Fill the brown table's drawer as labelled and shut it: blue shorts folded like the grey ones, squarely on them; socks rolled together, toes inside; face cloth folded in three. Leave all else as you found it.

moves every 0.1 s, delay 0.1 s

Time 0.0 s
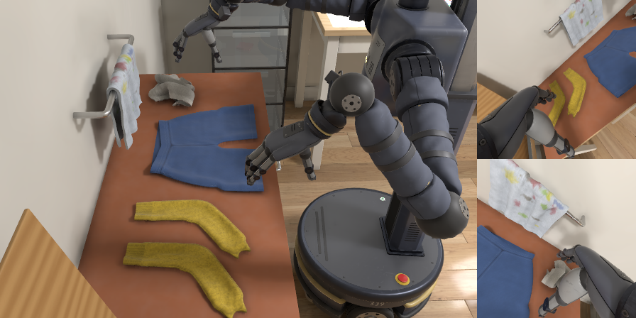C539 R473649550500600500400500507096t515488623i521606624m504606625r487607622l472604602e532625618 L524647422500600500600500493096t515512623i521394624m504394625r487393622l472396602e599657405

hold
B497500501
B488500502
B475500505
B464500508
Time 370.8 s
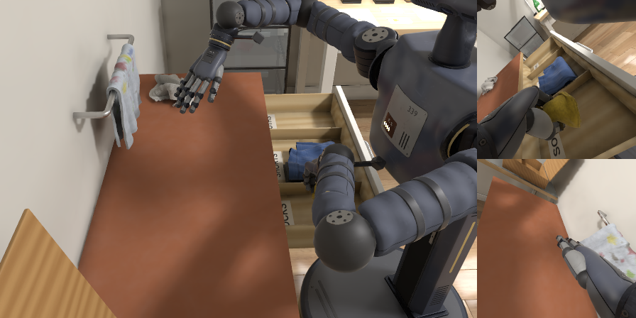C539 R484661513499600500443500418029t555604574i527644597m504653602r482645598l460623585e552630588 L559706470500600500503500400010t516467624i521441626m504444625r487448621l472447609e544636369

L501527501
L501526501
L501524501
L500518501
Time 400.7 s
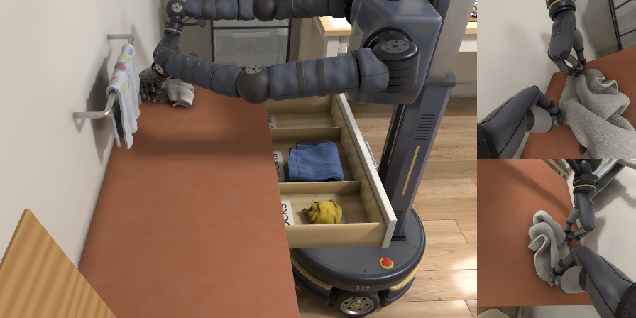C539 R444695607500600500469500405000t515542624i522547625m504552627r487547622l473549609e525649644 L435695573491599511560515422000t514454623i522452625m505452626r488453622l472451609e513641498

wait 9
L499506499
hold
hold
R499506501
hold
hold
R500502501 L499502499499501499500
R500498501500499499500 L500498498499502498500
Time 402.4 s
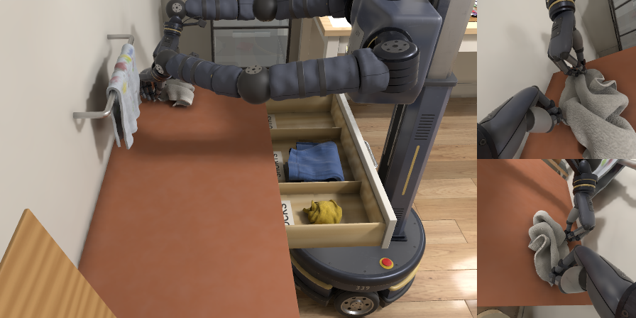C539 R444695607500600500469500405000t515542624i522547625m504552627r487547622l473549609e525649644 L435695573491599511560514421000t513453623i522452625m504452626r488453622l472451609e513641498

R500491501500497499500 L501491497498503498500t507465478
R502483500500496500500 L504484496497504498500
R504479499500496500500 L506480495497504498500
R504479500500495500500 L508480494498505498500
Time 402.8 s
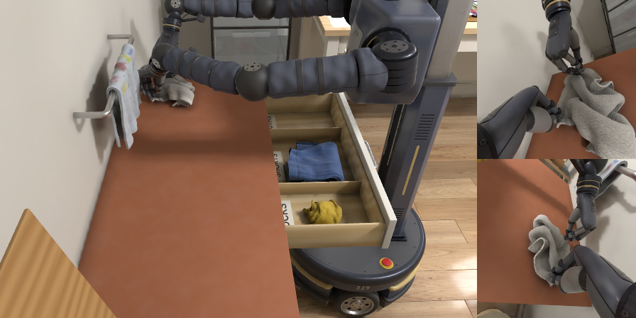C539 R445690607500600500473500404000t515543624i522547625m504552627r487547622l473549609e525647644 L436690572494600508557510418000t513451622i522452625m504452626r488453622l472451609e512639498

R504481500500494500500 L509481493498506498500
R505483500500494500500 L510483492497506498500
R506483500500495500500 L511483491497506499500t502506502i499498500m500498499r500496500l500498500
R507484500500495500500 L513484490498506499500l500496500
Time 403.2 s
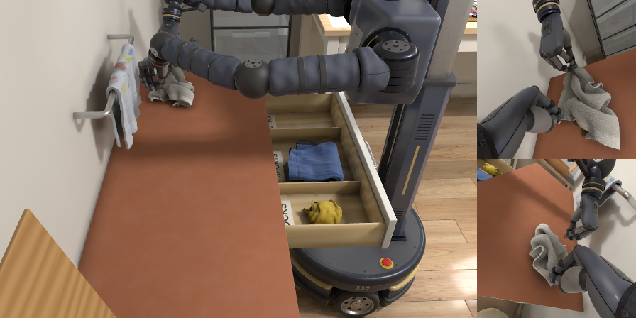C539 R447682607500600500482500402000t514543624i522547625m504553627r487547622l473549609e524643644 L440682569497600505550505413000t513451622i522452625m504452626r488453622l472451609e512635494

R508485499500494500500 L515485489498505499500i499499500
R508486499500494499500 L515486488498505498500t504479490i498515494m500506496e501490483
R508487499500495499500 L516488487498506498500t504477488i498516493e502488482
R508490500500495500500 L516489488498505499500t503487494i498511496m500504498e501492484
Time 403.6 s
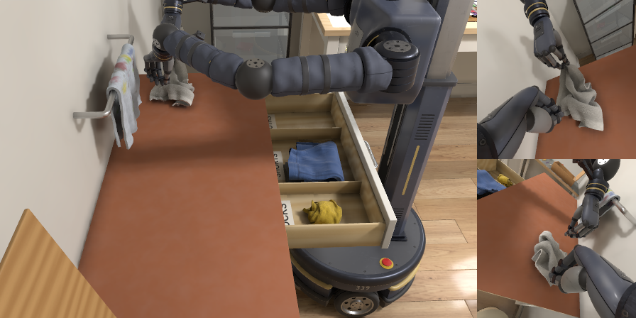C539 R450675607501600500491500400000t514543624i522547625m504553627r487547622l473549609e524640646 L447675563499600502541502409000t514450622i523450626m503450625r488449622l472447609e512629485

R507493500500496500500 L513492491498504499500t501499499i498504499m500501500e503496486
R505495500500498500500 L509496494t501505501i499500500m500499500
R502498500500499500500 Lt501505501i500501500m500499500
L501499499
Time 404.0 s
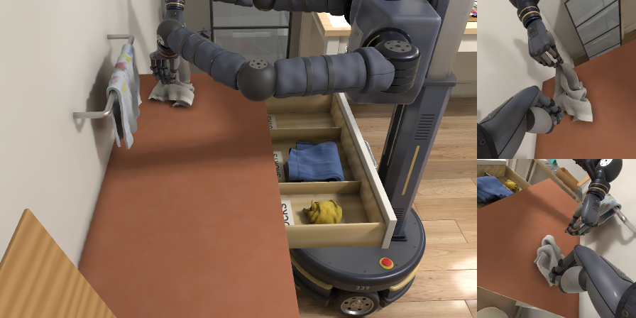C539 R452673607500600500495500400000t514543624i522547625m504553627r487547622l473549609e525640647 L451673560500600500538500407000t513453622i522448626m503450625r488449622l472447609e513628481

Lt500502500
hold
L500500501i500501500
L498501503t500509501i501494501m499493501r499494500l499494501
L496501505500498500500t500521502i502484502m498482502r499485501l499487501
R501499502 L493502509501496500500t500528501i501476501m499479501r500481500l500479500
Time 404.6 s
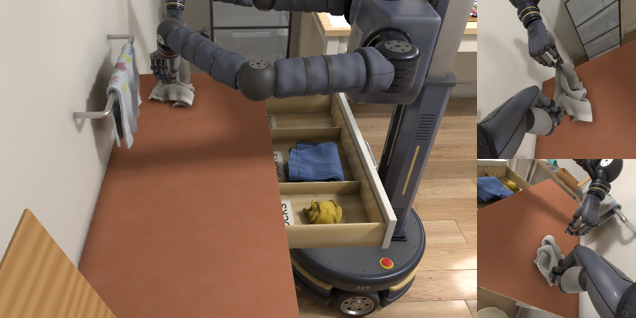C539 R452673607501600500495500400000t514543624i522547625m504553627r487547622l473549609e525640647 L451673561500600500538500407000t513455622i523448626m503448626r487448622l472446610e513628481

R502499502 L491504513501494501500t500522501i501477500m500480500r501481500l501482499
R502499503 L490505515501493501500i499486498m502489499r501488499
R502499503 L489506515501493501500t501504500i498494498l501494499
R502499502 L488507514501493501500t501501500
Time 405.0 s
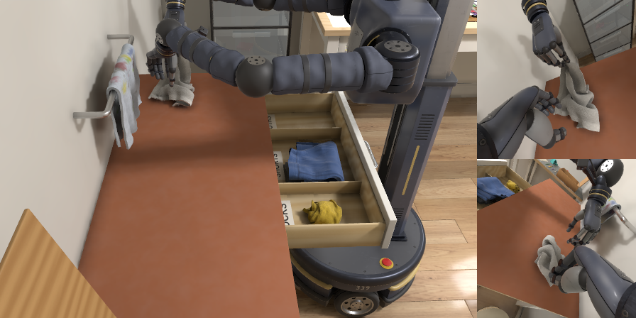C539 R453672608501600500495500400000t514543624i522547625m504553627r487547622l473549609e525640648 L447674566500600501545501411042t513482624i524425627m502425626r488426622l472425609e512629486

R502499502 L488507514501493501500i499500499
R502499503 L489507514501493501500
R502500503 L489508514501494501500
R502500503 L489509513501494500500t501499501i499501500m501501500
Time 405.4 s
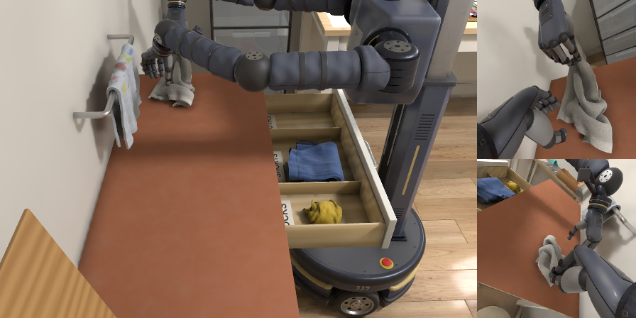C539 R454672609501600500495500400000t514543624i522547625m504553627r487547622l473549609e526640649 L442677572499600502554503416044t514483623i522424626m503424626r488424622l473422609e512630495

R502500504 L489510512500495500500
R503499504 L490510511500495501500
R503499503 L491510511500495501500m500500499
L493508508500496500500
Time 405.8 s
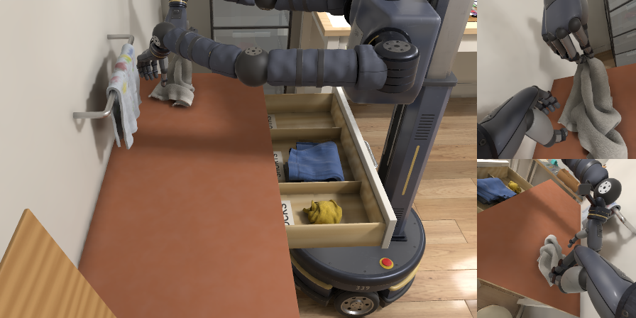C539 R455672611501600500495500400000t514543624i522547625m504553627r487547622l473549609e527640650 L437682577498600503561503421042t515482624i521425626m504425626r488424622l473422609e512632504

R501500501 L495505505500498500500
R500500501500500501500
L500501500
L500500499
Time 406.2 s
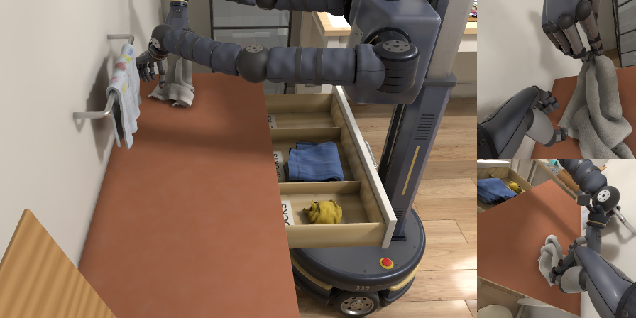C539 R455672611500600500495500400000t514543624i522547625m504553627r487547622l473549609e527641651 L435684580498600503564503423042t515482624i521425626m504425625r488424622l473422609e513633510

hold
hold
hold
L501501501499502501500
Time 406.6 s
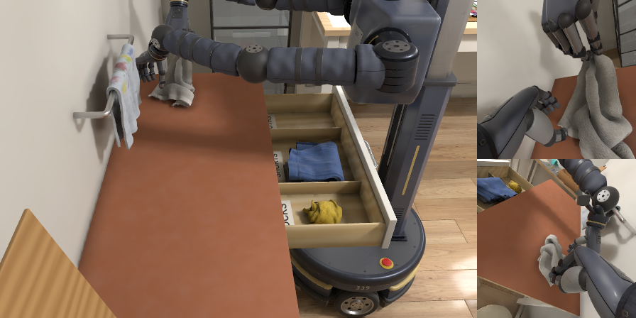C539 R455672611500600500495500400000t514543624i522547625m504553627r487547622l473549609e527641651 L435684579498600503564503423042t515482624i521425626m504425625r488424622l473422609e513633510

L502503502498505503500
L504506503497510505500
L505509503496514506500
L504511502497513506500
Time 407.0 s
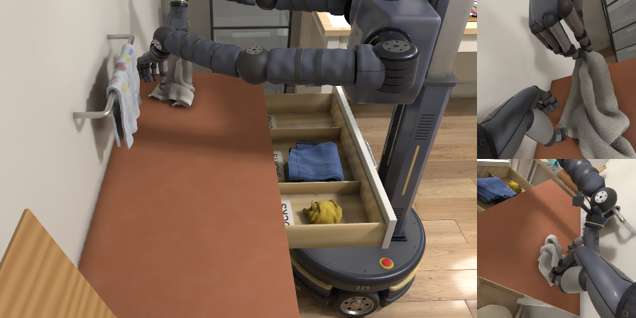C539 R455672611500600500495500400000t514543624i522547625m504553627r487547622l473549609e527641651 L436687580492600499552504415042t515482624i521425626m504425625r488424622l473422609e513635511

L502512501498510504500
L501512500499505502500
L501513501
L500510500
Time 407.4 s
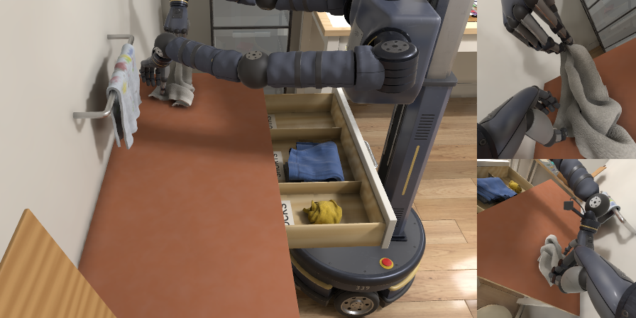C539 R455672611500600500495500400000t514543624i522547625m504553627r487547622l473549609e527641651 L437691581488599498544504410042t515482624i521425626m504425625r488424622l473422609e513638511

L500506500
hold
hold
hold
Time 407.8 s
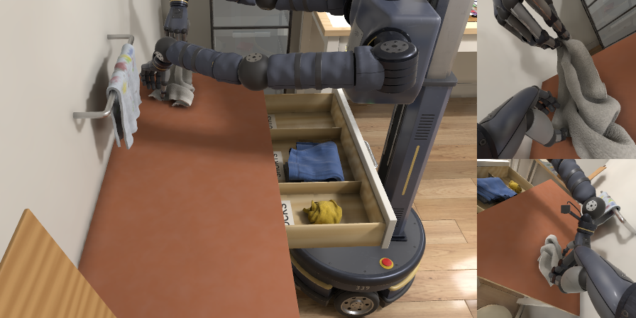C539 R455672611500600500495500400000t514543624i522547625m504553627r487547622l473549609e527641651 L436694581488599498544504410042t515482624i521425626m504425625r488424622l473422609e514640512

L500500500
L500501500
L500503500
hold
L500501500
L500501499
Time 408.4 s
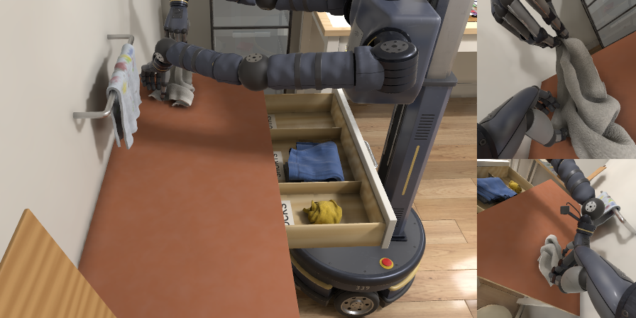C539 R455672611500600500495500400000t514543624i522547625m504553627r487547622l473549609e527641651 L436695581488599498544504410042t515482624i521425626m504425625r488424622l473422609e514640512

hold
L500501500
L500501500
hold
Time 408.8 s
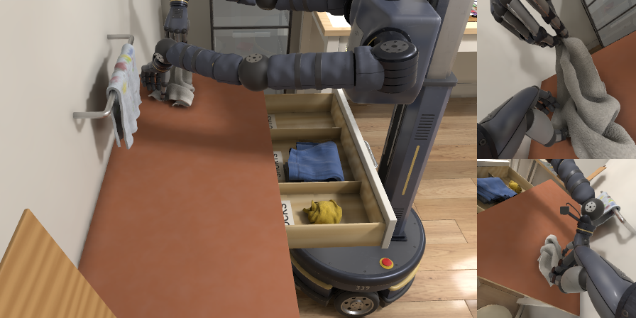C539 R455672611500600500495500400000t514543624i522547625m504553627r487547622l473549609e527641651 L436695581488599498544504410042t515482624i521425626m504425625r488424622l473422609e514640512

hold
Lt500495500i500506500m500504500r500505500l500506500
L500502500
Lt500495500i500506500m500504501r500505500
L500502500t500495500i500507500m500504501r500505500l500505500
Lt501495500i500507500m500505500r500505500l500505500
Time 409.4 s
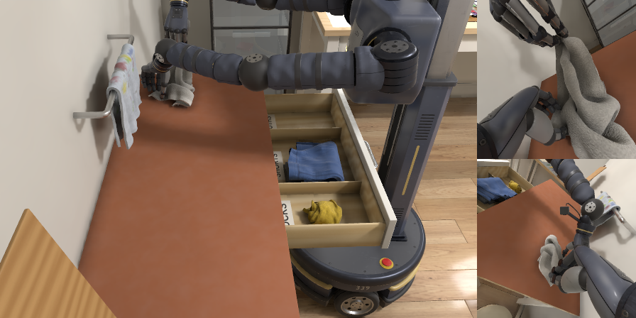C539 R455672611500600500495500400000t514543624i522547625m504553627r487547622l473549609e527641651 L436695581488599498544504411034t514478624i521430626m504428625r488429622l473428609e514640512

Lt501495500i500507500m500506500r500505500l500505500
Lt501495500i500507500m500506500r500505500l500505500
Rm502483491 L499503500t501495500i500507500m500505500r500505500l500505500
Lt500494500i500508500m500506500r500505500l500505500
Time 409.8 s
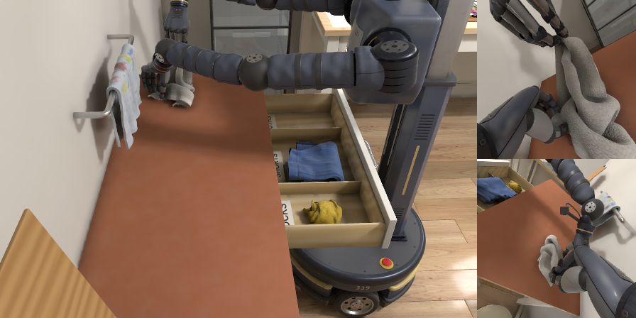C539 R455672611500600500495500400000t514543624i522547625m504553627r487547622l473549609e527641651 L436695581488599498544504411023t515474625i521437626m504434626r488435622l472434609e514640512

Lt500494500i500508499m500506500r500505500l500505500
L500503499t500494500i500509499m500506500r500505500l500505500
Lt500494500i500509499m500506500r500505500l500505500
Lt501494500i500507499m500506500r500505500l500505500
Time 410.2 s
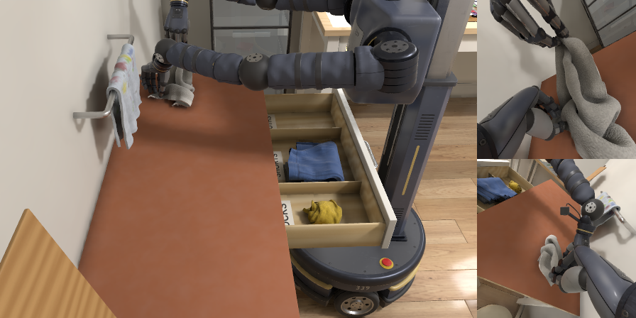C539 R455672611500600500495500400000t513544623i522547625m501553627r487547622l473549609e527641651 L436695581488599498544504411010t514468625i521445626m504441626r488441622l472440609e514640513

Rt508538477 Lt501493499i500507498m500506499r500505500l500505500
Lt501493499m500506499r500505500l500505500
Lt501495499i500503499m500506499r500505500l500505500
L500502499t501497499m500505500r500505500l500505500
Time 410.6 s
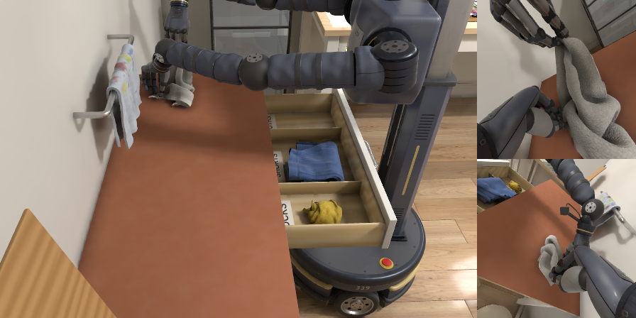C539 R455672611500600500495500400000t513545623i522547625m501553628r487547622l473549609e527641651 L436695581488599498544504411001t514465625i522449626m504448625r488447622l472446609e514640513

Lt501488497i499507498m500502499r500504500
L500503499t503472489i498515493m500506496
Lt506459479i497523489m501509494
Lt507457476i497526487m501511493
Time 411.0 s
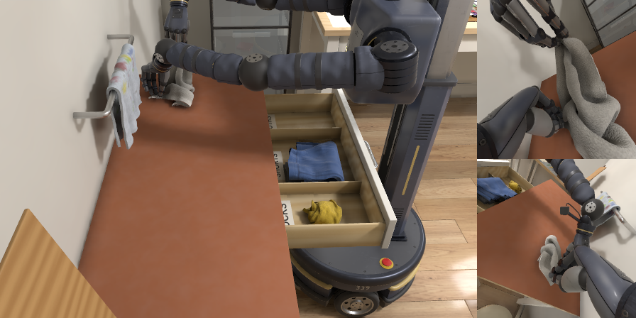C539 R455672611500600500495500400000t513545623i522547625m501553628r487547622l473549609e527641651 L436695581488599498544504410000t513463625i519449626m504450626r488453622l472451609e514640512

Ri496478488
hold
hold
Lt507469480
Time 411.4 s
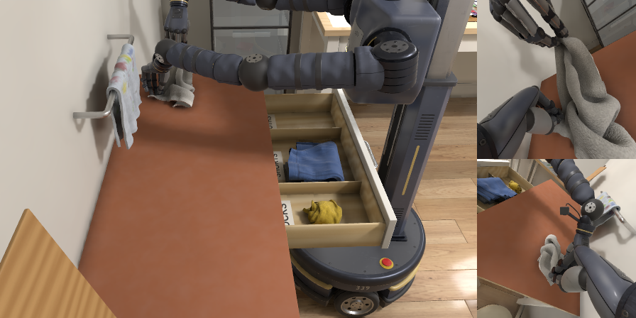C539 R455672611500600500495500400000t513545623i522547625m501553628r487547622l473549609e527641651 L436695581488599498544504411000t513453622i522453625m505450625r488453622l472451609e514640512

L500502499t507469481
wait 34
L501499499499501500500
L502496499499502499500
L503490499499503498500
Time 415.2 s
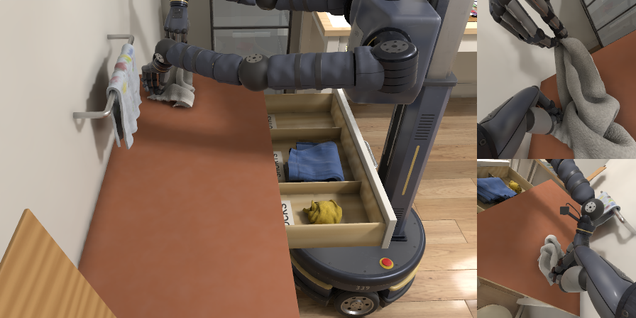C539 R455672611500600500495500400000t513546623i522547625m501553628r487547622l473549609e527641651 L437695581488599498543503410000t513452621i522454624m505450625r488453622l472451609e514640512

L506484500499504497500
L508481499500504497500
L509481498500504497500
L509482496500504497500
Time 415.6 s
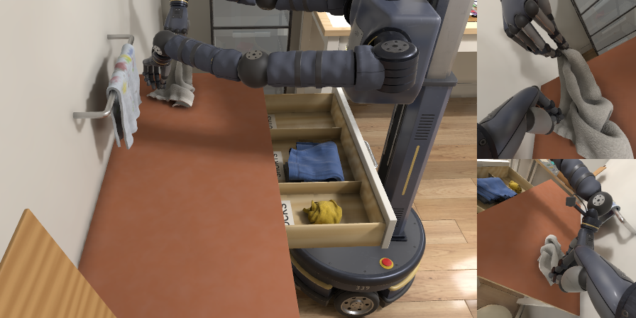C539 R455672611500600500495500400000t513546623i522547625m501553628r487547622l473549609e527641651 L440687580492600498538501407000t513452621i522454624m505450625r488453622l472451609e513637510

L510483494501504498500t506474485i497515492m500509495r500496500l501496500
L511483493501504498500t504482490i499510495m499506497
L511483492500505497500t503489494i500506497m499504498r500497500
L511484491500505497500t501497497i498501499m499502499l500499500
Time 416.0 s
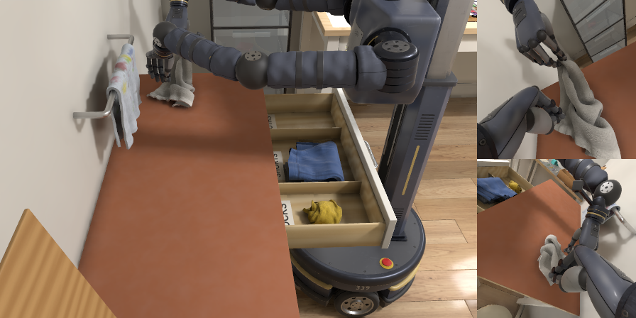C539 R455672611500600500495500400000t513546623i522547625m501553628r487547622l473549609e527641651 L444680577496600499532500405000t514450620i525456623m504450625r488449622l473447609e512634504

L512485490500504498500t500506501i498495502m499500500
L512486488500504498500t500507502i499496502m500500501e499491480
L512487489500504498500t500506502e499493484
L509491491500503498500i501498501m500499501e500497488
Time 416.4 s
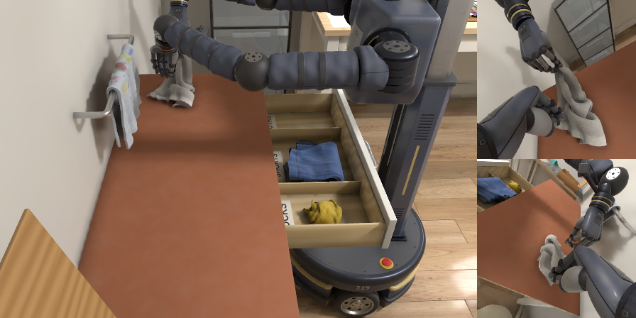C539 R455672611500600500495500400000t513546623i522547625m501553628r487547622l473549609e527641651 L449675573498600499526500404000t513453620i523452625m503450626r488449622l473447609e512632497

Re500498501 L506495494500502498500t500505501
hold
Li501497501
hold
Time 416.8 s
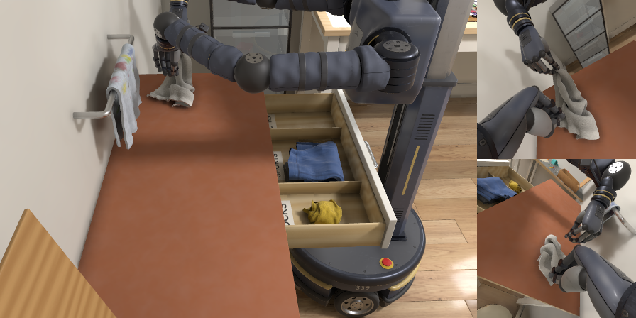C539 R455672611500600500495500400000t513546623i522547625m501553628r487547622l473549609e527640651 L451673571500600499524499403000t513455621i524451625m503449626r488449622l473447609e512630494

hold
L499500501501499500500t500504501i499498501m500498500r500498500l499498501
R501501500 L496501502501498501500t500512502i500489502m500488501r499488501l498489501
R501502500 L493503504500497501500t500522502i499479501m500476501r500483501l499479501
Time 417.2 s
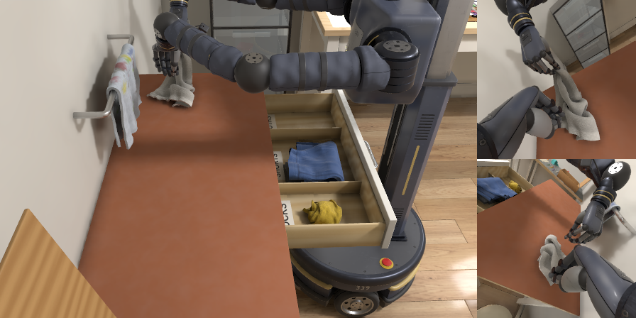C539 R455672611500600500495500400000t513546623i522547625m501553628r487547622l473549609e527640651 L451673572500600500525500403000t513459622i524449626m503448626r488448622l472446610e512631494

R500503500 L491505506500496501500t501523501i500476500m501482499r500480500l501479500
R500503500 L489506507501495501500t501516501m501486499r501487499l501485499
R500503499 L488507506501494502500i499490498r500490499l501492499
R500503499 L489507506501494502500
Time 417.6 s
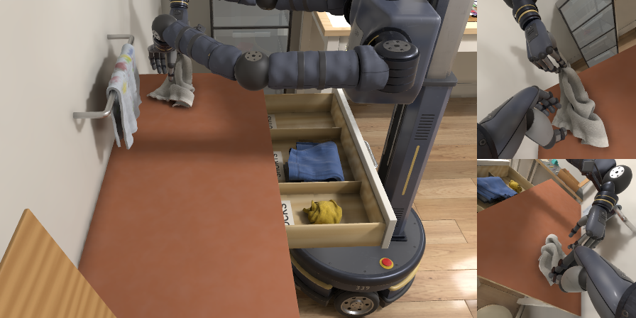C539 R455673611500600500495500400000t513546623i522547625m501553628r487547622l473549609e527641652 L447675574498600500531501405042t514482624i523425626m504426626r488428622l472424610e512631498

R501503500499499499500 L490508506501495502500t501500500i498499499
R500503500 L490508506500496502500t501499500m500499499
R500504499500500500500 L490508506500496502500m500500499
R500504499 L491509507500496502500
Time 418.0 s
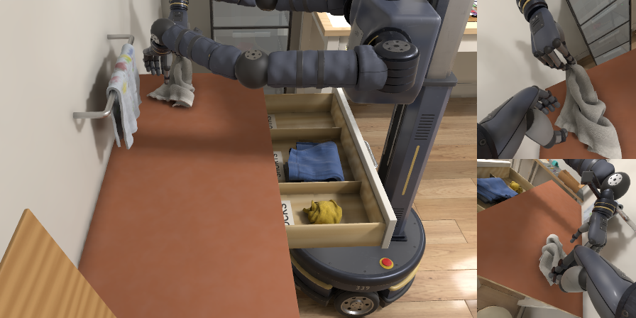C539 R455675611500600499496499400000t513546623i522547625m501553628r487547622l473549609e527642651 L442678577496600501538502408045t514483624i521424625m504424626r487423622l472421609e512633503

R500503500 L492510506500497502500
R499503500 L492510506500497502500
R499503499 L493510505
R499503499 L495508504500498501500
